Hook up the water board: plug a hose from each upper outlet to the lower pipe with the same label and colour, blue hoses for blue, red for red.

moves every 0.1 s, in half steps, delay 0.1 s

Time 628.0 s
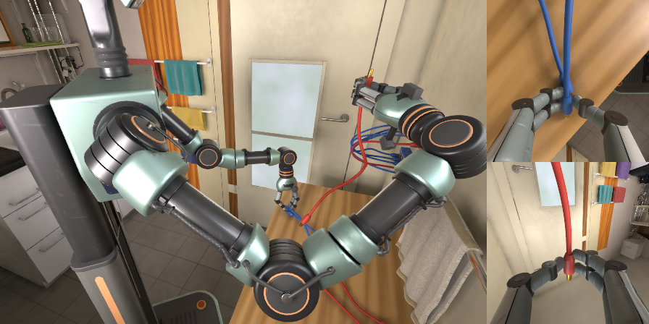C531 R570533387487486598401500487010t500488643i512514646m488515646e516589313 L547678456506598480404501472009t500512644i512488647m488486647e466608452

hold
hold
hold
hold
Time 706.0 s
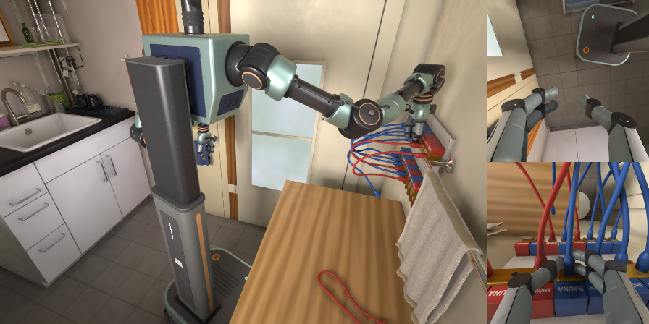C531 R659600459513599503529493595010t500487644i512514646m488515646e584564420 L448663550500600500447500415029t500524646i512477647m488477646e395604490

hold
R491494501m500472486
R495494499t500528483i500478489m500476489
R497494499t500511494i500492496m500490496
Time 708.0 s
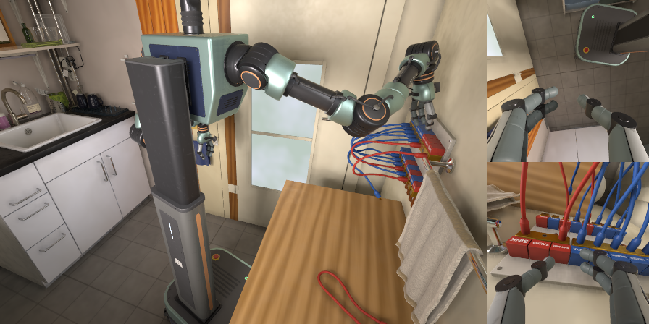C531 R659581452533593488512509599037t500472646i512526646m488526646e585560413 L447663550500600500447500415029t500524646i512477647m488477646e395604490

R490480476455462471500
R488486479453462476500
R484490484451462480500
R480494486450462483500
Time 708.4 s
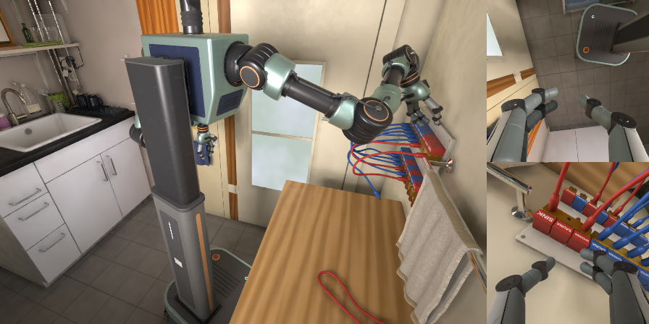C531 R658577446558575470488545589036t500473646i512526646m488526646e581559402 L447663550500600500447500415029t500524646i512477647m488477646e395604490

R479498489449464484500
R478502487448464487500
R476508487446466490500
R476508484444468492500
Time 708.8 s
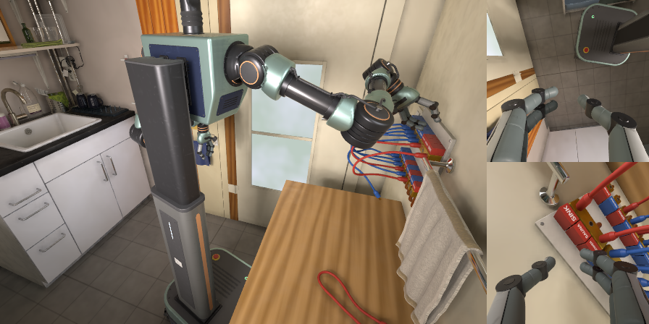C531 R655577444572558463475572565036t500473646i512526646m488526646e578559397 L447663550500600500447500415029t500524646i512477647m488477646e395604490

R475510482443472494500
R474512480441474495500
R473514479440478496500
R472512477440480496500
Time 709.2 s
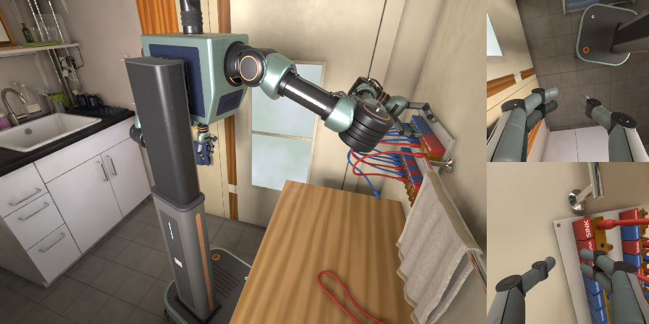C531 R650579440582539458469592523036t500473646i512526646m488526646e575558391 L447663550500600500447500415029t500524646i512477647m488477646e395604490

R470512473438482497500
R469512472436484498500
R469514472437488500500
R467514471437488500500
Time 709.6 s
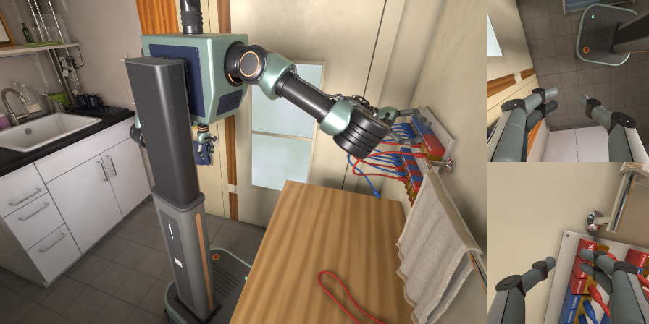C531 R644582434589516456470591471036t500473646i512526646m488526646e569561385 L447663550500600500447500415029t500524646i512477647m488477646e395604490

R465514469437490500500
R464514468434492499500
R463514469436496498500
R460516468434496499500
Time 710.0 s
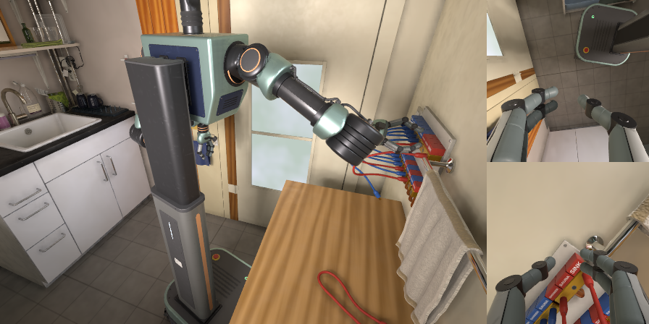C531 R638585429591499459472572436036t500473646i512526646m488526646e565561381 L447663550500600500447500415029t500524646i512477647m488477646e395604490

R458518469434498499500
R457520470434500499500
R455526471434500499500
R451534473434500502500
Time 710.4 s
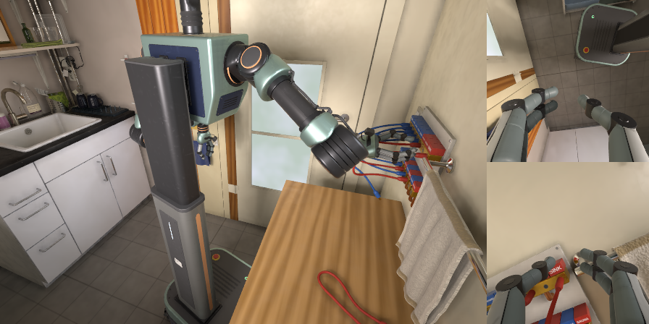C531 R630589423592481465473535410036t500473646i512526646m488526646e556566376 L447663550500600500447500415029t500524646i512477647m488477646e395604490

R448550480436500506500
R448568487438500509500
R453588500448498515500
R459606513458498520500
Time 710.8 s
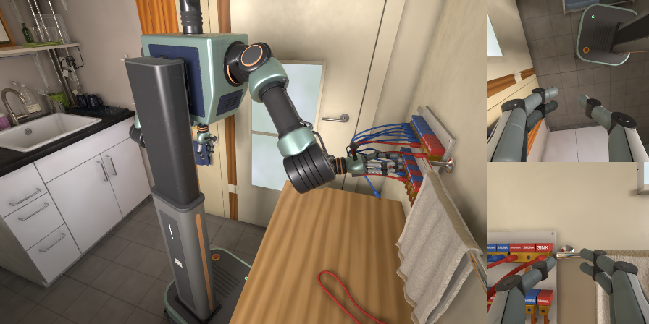C531 R620601419593472476472491404036t500473646i512526646m488526646e539575372 L447663550500600500447500415029t500524646i512477647m488477646e395604490

R465616528473496521500
R470614539484496521500
R474610550493498520500
R475610556495500519500
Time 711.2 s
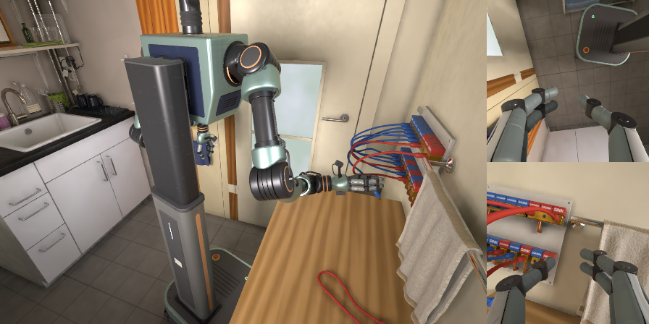C531 R613625425597482482477470407036t500473646i512526646m488526646e519590381 L447663550500600500447500415029t500524646i512477647m488477646e396604490

R475606564497500518500
R474598569499498517500
R472590577499498514500
R474584581498498513500
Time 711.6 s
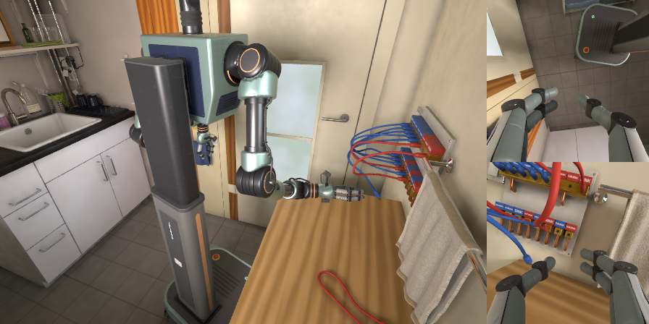C531 R608646439598494482481466408036t500473646i512526646m488526646e510602399 L447663550500600500447500415029t500524646i512477647m488477646e395604490

R479574582499498510500
R489558576498496508500
R506538557
R519522533500498504500
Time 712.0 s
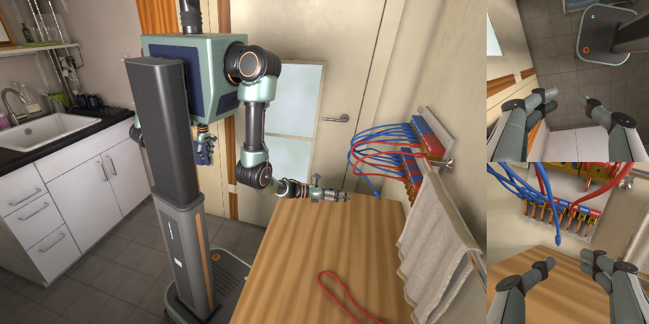C531 R605661456599499484485463408036t500473646i512526646m488526646e509608419 L447663550500600500447500415029t500524646i512477647m488477646e395604490

R519510512
hold
hold
hold
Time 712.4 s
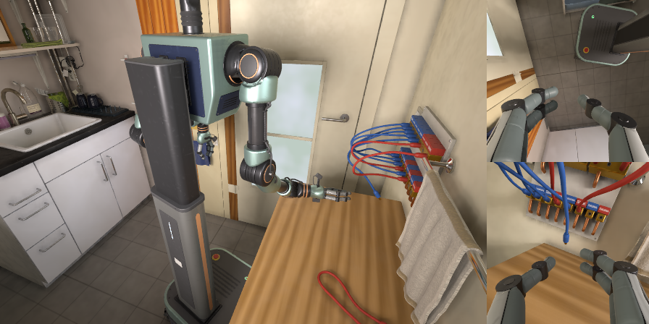C531 R608663459599501484486463408036t500473646i512526646m488526646e512609424 L447663550500600500447500415029t500524646i512477647m488477646e395604490

R507498491496488498500
R518498483493476497500
R532498472491464496500
R541494467489456497500
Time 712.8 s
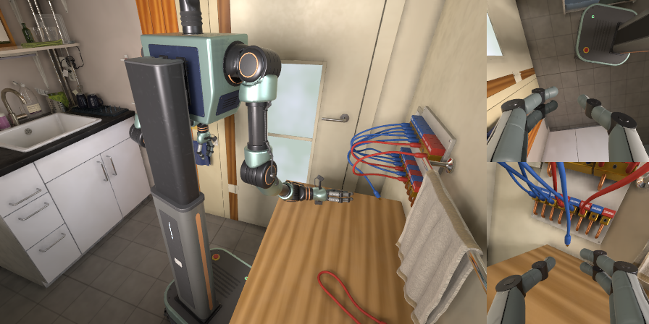C531 R611663456600499499498460408036t500473646i512526646m488526646e514608416 L447663550500600500447500415029t500524646i512477647m488477646e395604490

R548490462486450499500
R550486463483448503500
R545484471482454506500
R537486476481460507500
